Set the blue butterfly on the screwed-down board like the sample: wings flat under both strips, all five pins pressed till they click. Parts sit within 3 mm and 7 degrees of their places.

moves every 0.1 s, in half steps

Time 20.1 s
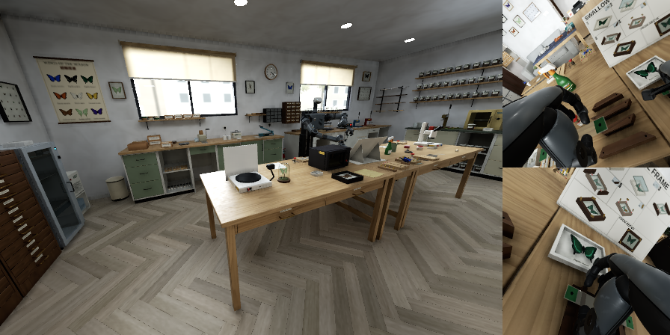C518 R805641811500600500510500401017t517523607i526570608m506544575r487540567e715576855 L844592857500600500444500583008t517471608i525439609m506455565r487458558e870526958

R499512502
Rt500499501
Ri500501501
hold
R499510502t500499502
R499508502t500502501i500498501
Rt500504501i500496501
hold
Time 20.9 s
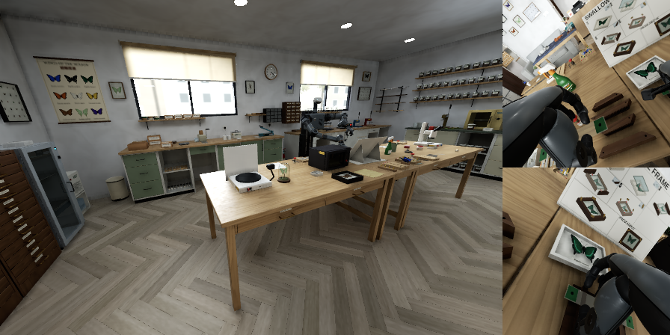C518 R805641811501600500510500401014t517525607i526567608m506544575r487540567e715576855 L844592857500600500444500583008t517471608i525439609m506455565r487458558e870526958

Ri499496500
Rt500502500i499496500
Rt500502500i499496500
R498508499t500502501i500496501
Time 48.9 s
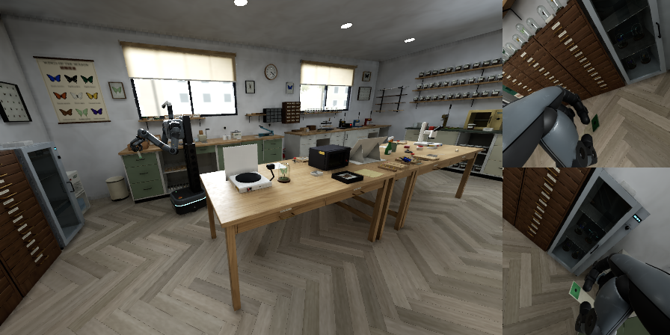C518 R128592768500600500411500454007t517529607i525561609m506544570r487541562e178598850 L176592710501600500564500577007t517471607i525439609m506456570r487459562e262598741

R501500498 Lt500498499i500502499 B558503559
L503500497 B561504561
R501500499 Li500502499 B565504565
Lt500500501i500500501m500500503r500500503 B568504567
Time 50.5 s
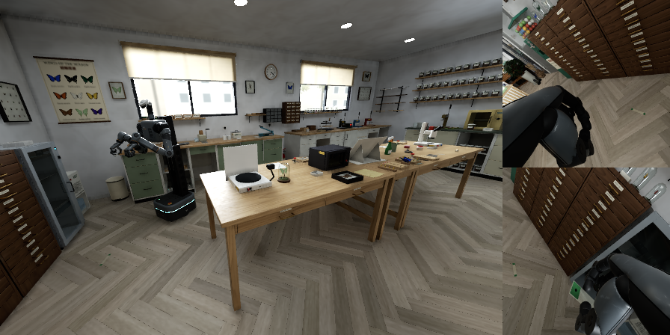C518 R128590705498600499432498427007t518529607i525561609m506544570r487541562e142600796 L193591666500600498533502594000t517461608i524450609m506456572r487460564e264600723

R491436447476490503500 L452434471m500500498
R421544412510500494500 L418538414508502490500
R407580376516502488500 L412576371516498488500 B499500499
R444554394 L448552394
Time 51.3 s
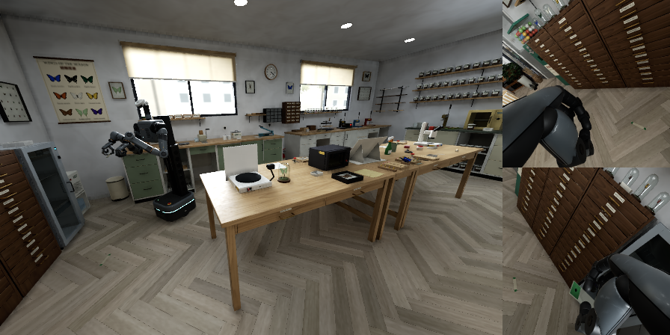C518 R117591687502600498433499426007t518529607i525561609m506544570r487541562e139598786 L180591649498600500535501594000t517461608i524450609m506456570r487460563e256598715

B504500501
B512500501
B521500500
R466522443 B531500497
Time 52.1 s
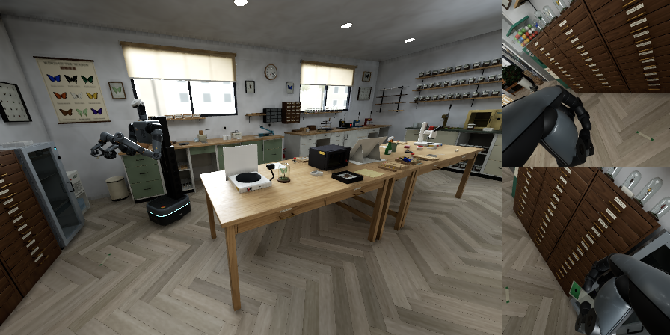C518 R104590664501600497434499425007t518529607i525561609m506544570r487541562e125597761 L167590627498600499535501594000t517461608i524450609m506456570r487460563e241597691

B559499497
B561499498
B564499498
B567499499
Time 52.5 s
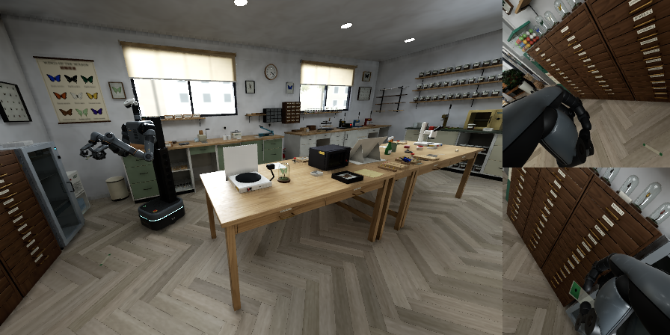C518 R093588646500600495433497426007t518529607i525561609m506544570r487541562e112597739 L155588608497600498535503594000t517461608i524450609m506456570r487460563e228597669

B568499499
B566499500
B563499501
B559499501
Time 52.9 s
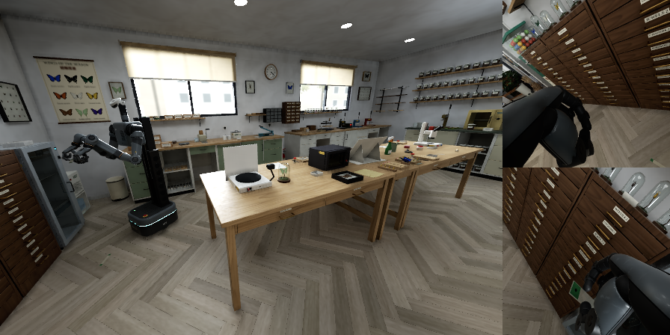C518 R077588623500600496433497426007t518529607i525561609m506544570r487541562e097597715 L140588585497600498536503593000t517461608i524450609m506456570r487460563e212597645

B555500502
B550500502
B545500501
B538500499
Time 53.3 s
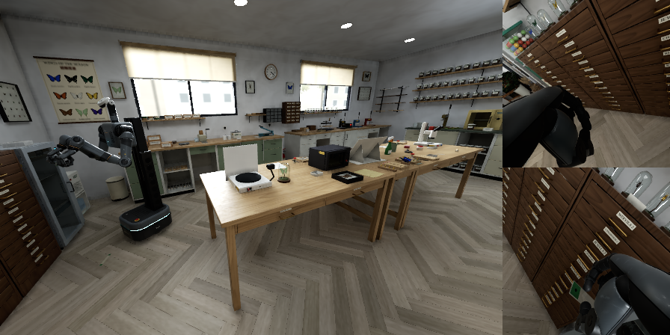C518 R066589604500600496433497426007t518529607i525561609m506544570r487541562e086597696 L129589566497600498535503593000t517461608i524450609m506456570r487460563e201597626

B530500500
B522500500
B514500500
hold
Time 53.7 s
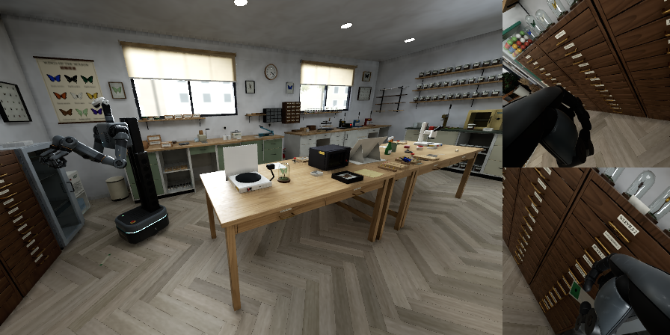C518 R062589597500600496433497426007t518529607i525561609m506544570r487541562e080597688 L124589559497600498535503593000t517461608i524450609m506456570r487460563e196597617

hold
hold
R501500502 L501500502
R499508498e500508500 L499508498e500508500
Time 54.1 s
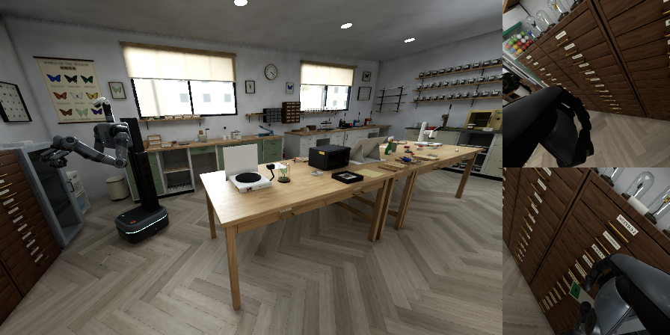C518 R062589598500600496433497426007t518529607i525561609m506544570r487541562e080597688 L125589559497600498535503593000t517461608i524450609m506456570r487460563e196597617

R499518498e500518500 L499518498e499518498
R500526500e499526498 L500526500e499526498
R500532500e499532498 L500532500e499532498
R500538500e500538500 L500538500e500538500
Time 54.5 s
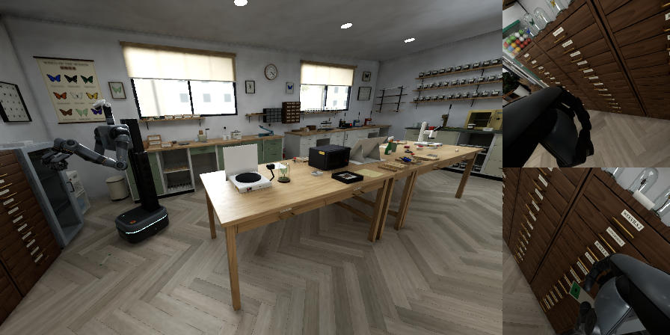C518 R062595597500600496433497426007t518529607i525561609m506544570r487541562e080602688 L125595559497600498535503593000t517461608i524450609m506456570r487460563e196603617

R500546500e502542503 L500546500e502542503
R500552500e501544506 L500552500e504544507
R500550500e500544504 L500550500e503544505
R500542500e500542500 L501542502e500542500
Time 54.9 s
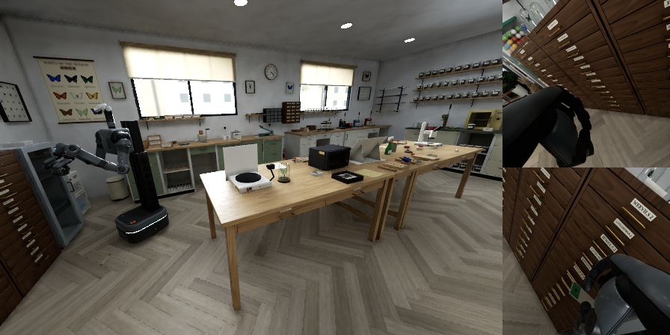C518 R062606597500600496433497426007t518529607i525561609m506544570r487541562e080612689 L125606559497600498535503593000t517461608i524450609m506456570r487460563e196612618

R500540500e501542497 L500540500e499542498
R500544500e501544502 L500544500e500542500
R500542500e500542500 L500542500e500542500
R500540500e500542500 L500542500e500542500
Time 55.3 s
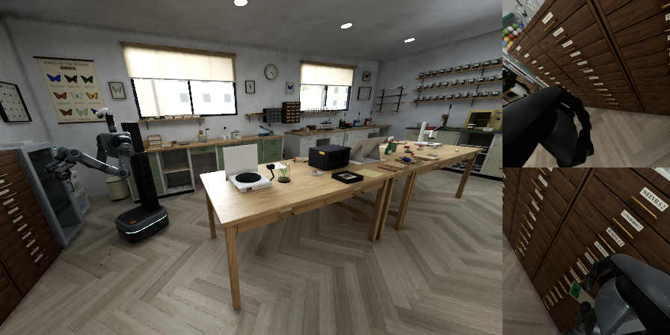C518 R062615597500600496433497426007t518529607i525561609m506544570r487541562e080621689 L125615559497600498535503593000t517461608i524450609m506456570r487460563e196621618

R500538500e499542498 L500540500e499542498
R500542500e500542500 L500542500e500542500
R500540500e500542500 L500540500e500542500
R501544502e501542502 L500542500e500542500
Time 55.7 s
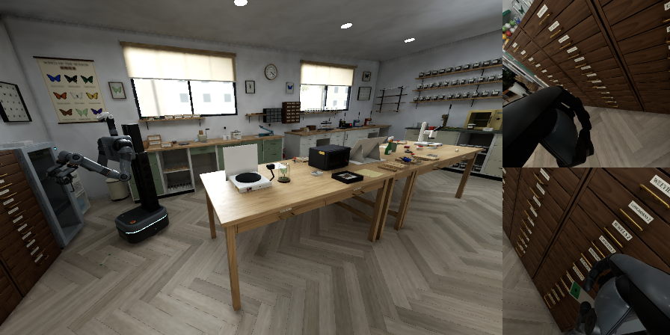C518 R062624597500600496433497426007t518529607i525561609m506544570r487541562e080630689 L125624559497600498535503593000t517461608i524450609m506456570r487460563e196630618

R501542502e500542500 L501542502e500542500
R500542500e500542500 L500544500e500542500
R500540500e499542498 L500540500e500542500
R500542500e500542500 L500542500e500542500
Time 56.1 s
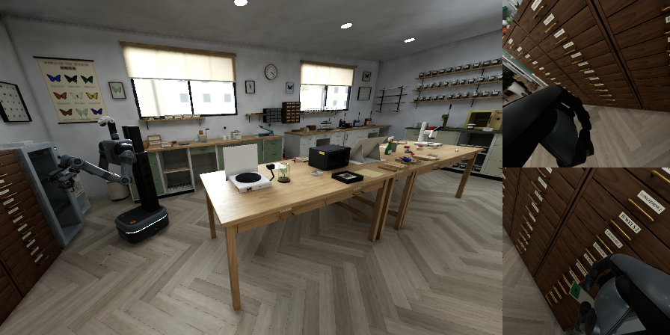C518 R062633597500600496433497426007t518529607i525561609m506544570r487541562e081639689 L125633559497600498535503593000t517461608i524450609m506456570r487460563e196639618

R500540500e499542498 L500540500e499542498
R500542500e499542498 L500540500e499542498
R500542500e500542500 L500540500e499542498
R500540500e500542500 L500542500e500542500
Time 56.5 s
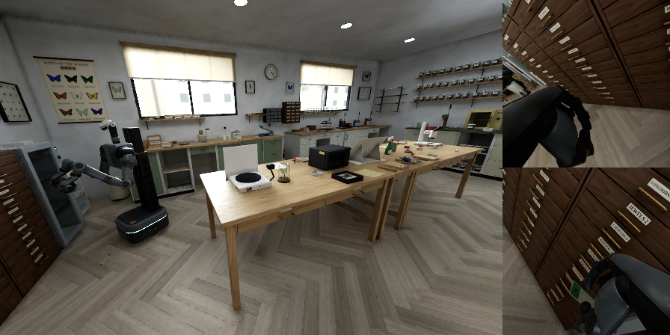C518 R062642597500600496433497426007t518529607i525561609m506544570r487541562e080648689 L125642559497600498535503593000t517461608i524450609m506456570r487460563e196648618

R500542500e500542500 L500542500e501542502
R500540500e500542500 L500540500e500542500
R500542500e500542500 L500542500e500542500
R500542500e500542500 L500542500e500542500
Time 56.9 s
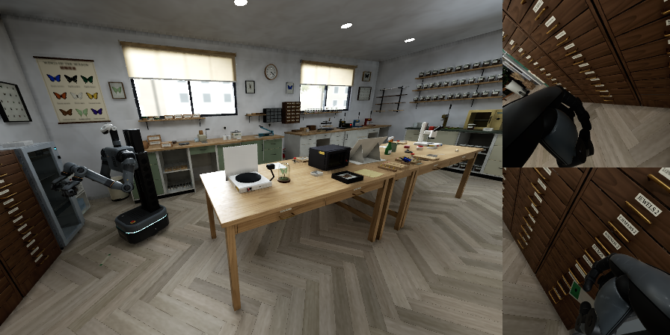C518 R062651597500600496433497426007t518529607i525561609m506544570r487541562e080657689 L125651559497600498535503593000t517461608i524450609m506456570r487460563e196657618

R500542500e500542500 L501542502e500542500
R500540500e500542500 L501540502e500542500
R500536500e500540496 L500536500e496540498
R500528500e498540492 L500528500e493538493
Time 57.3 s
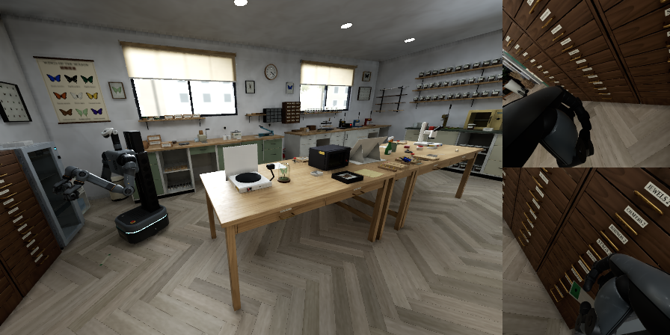C518 R062659597500600496433497426007t518529607i525561609m506544570r487541562e080666688 L125659559497600498535503593000t517461608i524450609m506456570r487460563e196666618

R500520500e498528492 L500520500e494528494
R500510500e499514498 L500510500e499514498
hold
hold
hold
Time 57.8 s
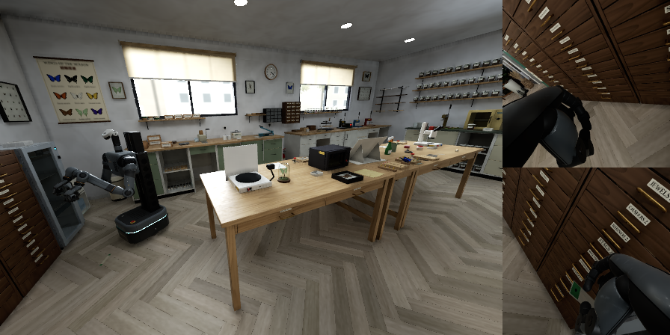C518 R062661597500600496433497426007t518529607i525561609m506544570r487541562e080670687 L125661559497600498535503593000t517461608i524450609m506456570r487460563e196670617

hold
L500502500
R501502502 L500504500
R501508502e500508500 L500508500e500508500
R500516500e500516500 L500516500e499516498
